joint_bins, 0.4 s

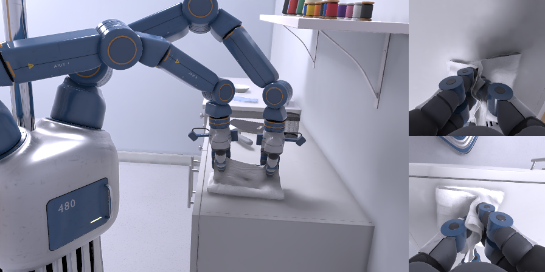R joints -58 88 1 50 -14 54 -54, 343 376 914, 6 9 -99, -51 86 5, 0, tips 0 -6 117, 17 8 119, -17 8 120. L joints 36 44 7 87 -33 44 112, 468 439 911, 0 0 -100, 50 -86 0, 0, tips 0 6 117, 16 -9 120, -17 -8 120. Torso joints 246. Camera 891 -589 1336, -51 81 -29, 84 55 5

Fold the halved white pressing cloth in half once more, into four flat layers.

126 132 128 126 128 123 130 0 128 128 128 128 128 128 128 128 128 131 131 127 127 128 125 125 0 128 128 128 128 128 128 128 128 128 128
